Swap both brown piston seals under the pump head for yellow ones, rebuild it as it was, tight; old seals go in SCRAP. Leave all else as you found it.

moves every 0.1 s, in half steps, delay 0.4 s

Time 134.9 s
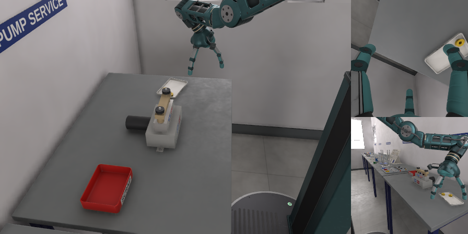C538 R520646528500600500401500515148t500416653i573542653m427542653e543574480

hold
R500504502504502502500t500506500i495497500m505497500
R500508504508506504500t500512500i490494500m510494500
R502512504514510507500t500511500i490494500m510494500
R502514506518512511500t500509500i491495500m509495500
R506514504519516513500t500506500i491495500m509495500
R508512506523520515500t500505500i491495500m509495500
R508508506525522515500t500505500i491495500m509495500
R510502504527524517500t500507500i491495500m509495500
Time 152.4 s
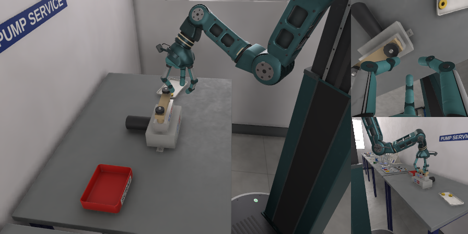C538 R497633465500600500594500534043t500471652i526515653m474515652e559594429

R536500447500508500500t500493502
R556500473500508500500t500498500
R559502502500510500500t500502499
R534502531500510500500t500504499
R505500546501510498500t500507499
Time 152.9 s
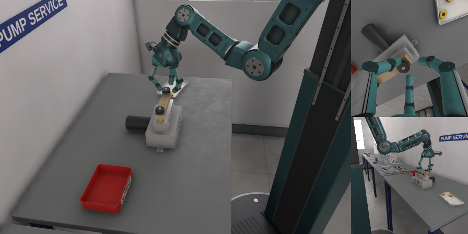C538 R487633464500600500597500524045t500468653i526515653m474515652e555593429

R466498547501512498500
R444500530500512500500t500499500
R443500499500510500500
R457500467500510500500t500491503
R492500448500510500500t500491503
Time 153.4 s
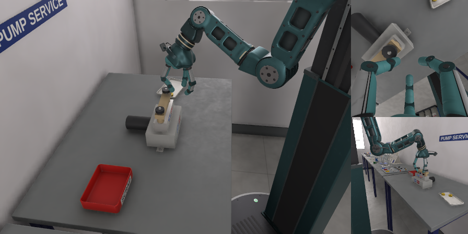C538 R497633464500600500599500517043t500471652i526515653m474515652e562595426

R525502444500508500500t500494502
R551500463500508500500
R557500491500510500500t500503499
R540502523500510500500t500506499
R512500547500510500500t500508498
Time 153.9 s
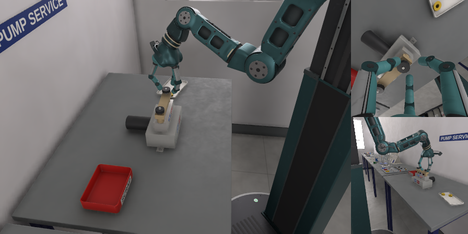C538 R487633463500600500600500506046t500467653i526515653m474515652e557594427

R475498549500510500500t500503499
R450500535501510498500
R444502504500510500500
R450502477500508500500t500494502
R465504470500506500500t500496502
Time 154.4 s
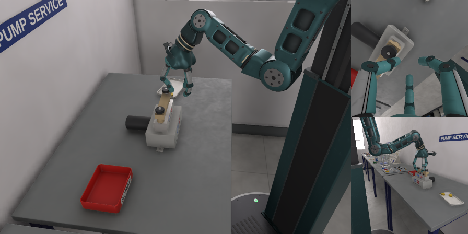C538 R497633462500600500600500499043t500471652i526515653m474515652e564596423

R477506480t500498501
R490506493t500500501
Rt500501500
Rt500501499
hold
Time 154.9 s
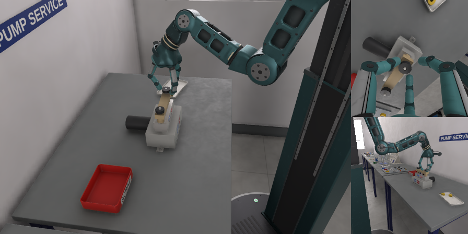C538 R486633463500600500600500490044t500469653i526515653m474515652e556594426

Rt500504500i497498500m502499500
Rt500505500i495497500m504498500
R500500500t500505500m504498500
Rt500505500i495497500m504498500
Rt500505500i495497500m504498500
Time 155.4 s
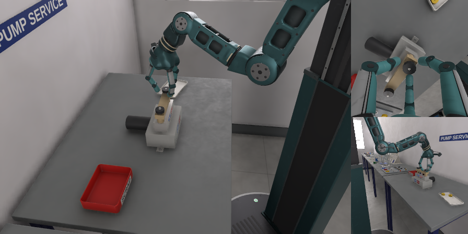C538 R484634463500600500600500490044t500470652i526515653m474515652e556594426

Rt500505500i495497500m504498500
Rt500505500i495497500m504498500
Rt500501500i499499500m502499500
Rt500505498i493496496m506496497
Rt500510495i486492492m512493494
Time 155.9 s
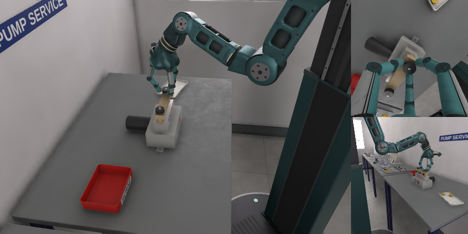C538 R485634462500600500600500490030t500477653i519511653m479512652e556594426

Rt500514493i482490490m516491491
hold
Rt500512494
hold
hold
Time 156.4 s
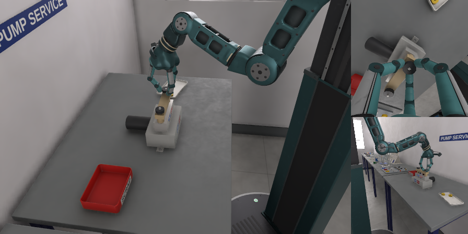C538 R484634462500600500600500490025t500480653i517510653m481511652e556594426

hold
R500498500500494500500
R500498500500468500500
R500496500500446500500
R500488500500454500500
R500480500500474500500
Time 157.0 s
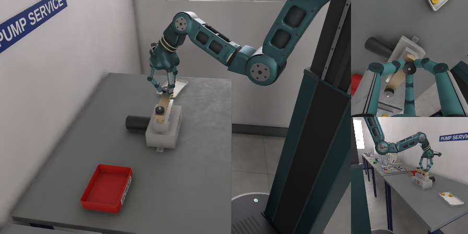C538 R484634462500600500600500491023t500481652i517510652m482511652e556594426

R500472500500486500500
R502466504500490500500
R508474516500496500500
R517490531500504500500
R527514546500510500500
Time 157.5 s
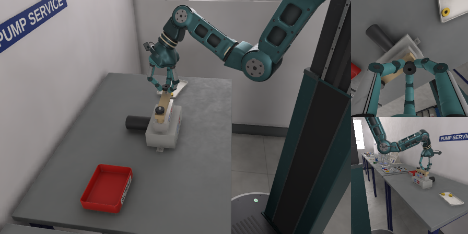C538 R484631462500600500597500523023t500481652i517510652m482511652e553593429

R535534560500514500500
R537554566500520500500
R539566568500524500500
R538574565500524500500
R537576564501524498500
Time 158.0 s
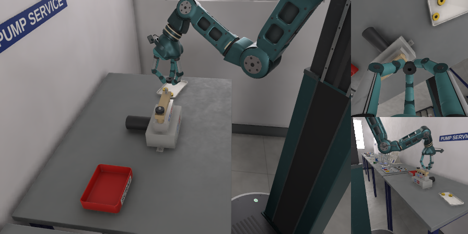C538 R489629470500600500598500521023t500481652i517510652m482511652e553592432

R534576564501526498500
R534574564502524501500
R533568558502518501500
R528560549503514500500
R519548535503510500500
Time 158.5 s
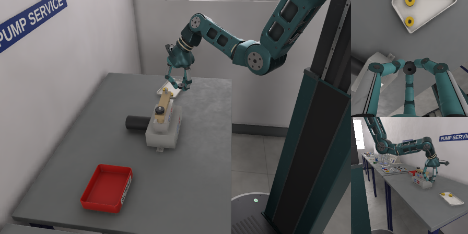C538 R499648488500600499600500500023t500481652i517510652m482511652e557592436

R511540519
R504530508502502501500
R502524501
R500512500
hold
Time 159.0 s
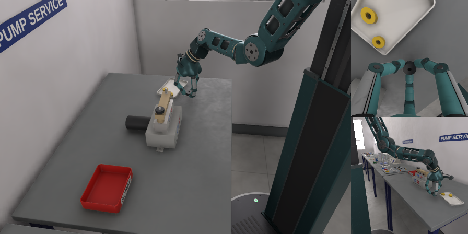C538 R506664500500600500599500486023t500481652i517510652m482511652e557589443

hold
Rt500509496i488492493m511494495
Rt500503499i496497498m504498499
Rt500499500i501500500m499500500
Rt500499500
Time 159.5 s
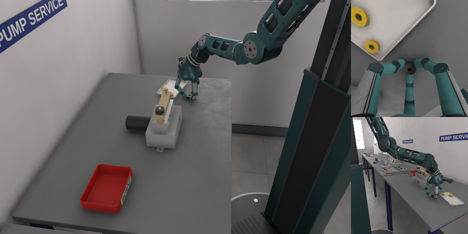C538 R506668501500600500599500485023t500481652i516510652m482511652e556588445

Rt500498500i501501500m499501500
Rt500498500i502501500m498501500
Rt500494500i507504500m495503500
Rt500492500i509505500m492504500
Rt500492500i509505500m492505500
Rt500494501i507504501m493504501
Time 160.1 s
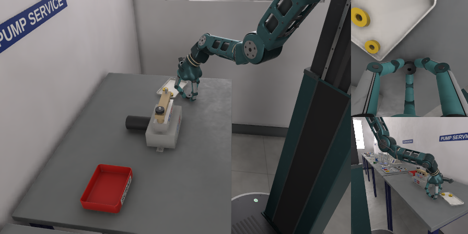C538 R506668501500600500599500485028t500478652i518510652m480512652e556588445

R500498500t500496501
R500488500t500499500i501501500m499501500
R500474497t500506498i492496498m507496498
R504468488t500512496i485492495m514492495
R509468472t500501501i500500501m500500501
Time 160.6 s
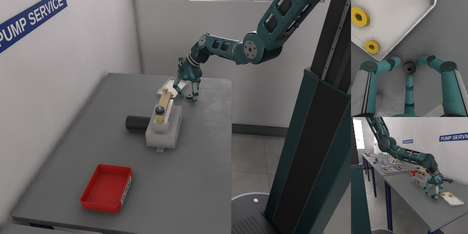C538 R506668501500600500599500485047t500469652i527516652m472516652e556588445

R512462449500498500500t500498501i502501501m498501501
R511454427500496500500t500495502i506503503m495503503
R504448412498496499500m499501501
R496442406498494499500
R485440405498494499500
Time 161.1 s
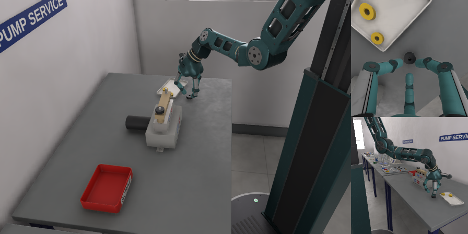C538 R507661497500600500599500485035t500474651i522512651m477513651e559591441

R476440406498494499500
R467442409500494500500
R460444411500494500500
R453448411497494500500
R446452413497494500500
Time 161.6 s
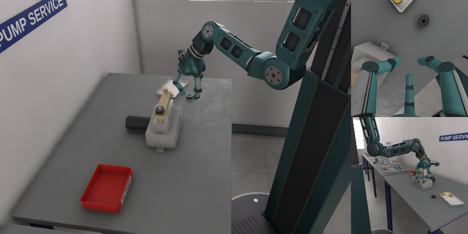C538 R506646473500600501600500490042t500471652i525514653m475515652e567596424

R438460417498494499500
R434468419498494499500
R435482430499496502500
R446498446499496502500
R464514465
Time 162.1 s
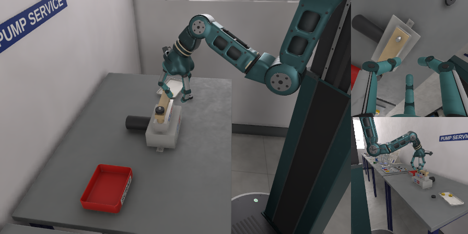C538 R494632450500600501600500496042t500471652i525514653m475515652e567597418

R482524484
R494530495
R500528500
R502518501
hold
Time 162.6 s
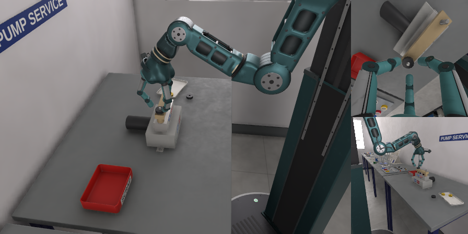C538 R481631435500600500600500499042t500471652i525514653m475515652e558595418

R500500500
hold
Rt500502500i497498500m502499500
Rt500505500i495497500m504498500
hold
Rt500505500i495497500m504498500
Rt500505500i495497500m504498500
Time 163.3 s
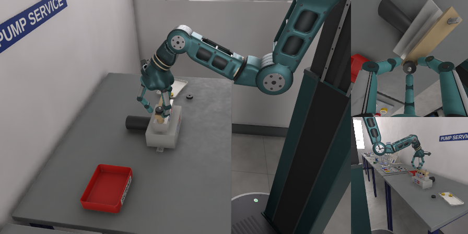C538 R480635435500600500600500499042t500471652i525514653m475515652e559596417

Rt500505500i495497500m504498500
Rt500502500i497499499m504498500
Rt500499500i499500499m501499500
Rt500518491i478487486m520488488
Rt500533479i460477467m537478469
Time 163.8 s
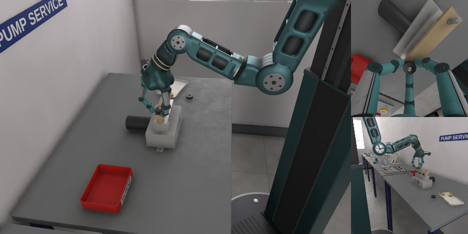C538 R480635435500600500600500499028t500478653i518511653m480512652e559596417

Rt500542468i452472448m546474451
R500498500m545474453
hold
Rt500539470m544475454
hold
hold
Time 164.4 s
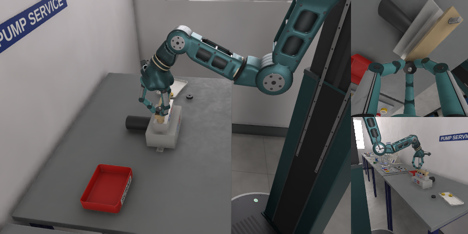C538 R480635435500600500600500499021t500482651i517510652m484509651e559596417

R502498501500494500500
R502498501500460500500
R502498501500426500500
R502498501497408500500
R500498503497402500500
R500498503499402502500
R500498503500408500500
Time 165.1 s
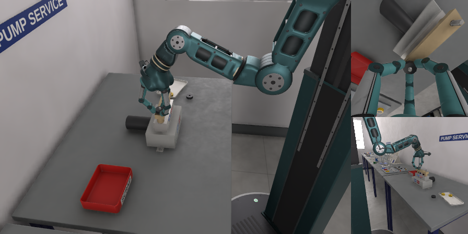C538 R480636434500600501599499511021t500482651i517510652m484509651e559595418

R499496502498440499500
hold
R499498502499496502500
hold
hold
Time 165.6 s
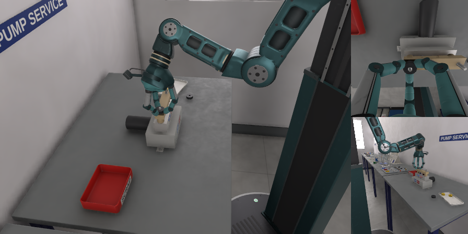C538 R480636434500600501558499582021t500482651i517510652m484509651e550593424

Rt500531480i460476465m537480469
Rt500511495i484490492m515492493
Rt500499500i500500501m500500501
R499498502t500499500i501500500m499500500
Rt500499499i501501499
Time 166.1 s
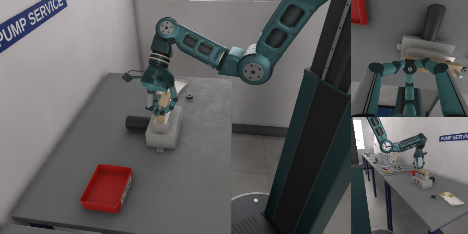C538 R480635434500600500549500587021t500482651i517510652m484509651e549592424

Rt500499499i501501499m499500499
Rt500495499i506503499m496502499
Rt500491501i507504500m493504500
Rm492504500
Rt500496502m496503501
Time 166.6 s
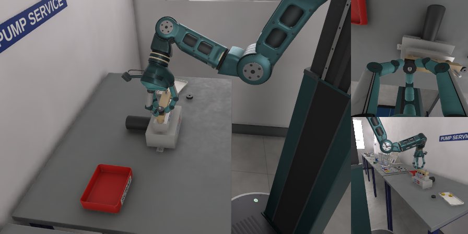C538 R480635435500600500549500587027t500479651i519511652m481511652e548592425

Rt500499501
R503496502500504500500
R510492507500508500500
R527494514500510500500
R545498517498510499500
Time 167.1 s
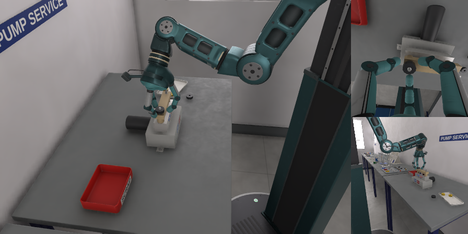C538 R480635435500600500549500587044t500470652i526515652m474515652e548592425

R549498528500510500500
R538500542501510498500
R505500546501510498500t500508498
R471500538500510500500t500508498
R445498513502510501500
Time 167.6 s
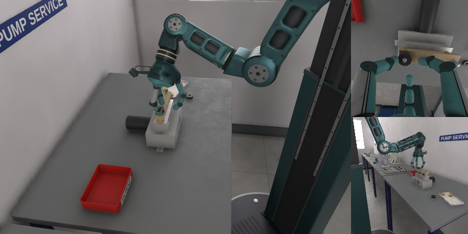C538 R487634437500600499556501583048t500464654i526515652m474515652e553593424

R441500485500510500500
R463500459500510500500t500496501
R493498447500510500500t500493502
R531500456500510500500t500492502
R558502477500508500500t500494501
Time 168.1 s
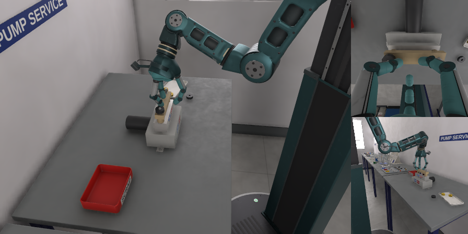C538 R484634445500600500563500578039t500477650i526515652m474515652e551592427

R562502508500508500500t500498500
R547502534500510500500t500503500
R513502545501510498500t500506499
R477500543501510498500t500507499
R445500526502512501500t500505499
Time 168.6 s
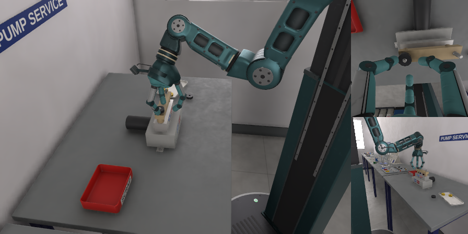C538 R487634436500600500569500572048t500464653i526515652m474515652e555594422

R434500497500512500500t500499501
R453500469500510500500
R483500449500510500500t500491503
R523500450502510501500t500491502
R553500467500510500500
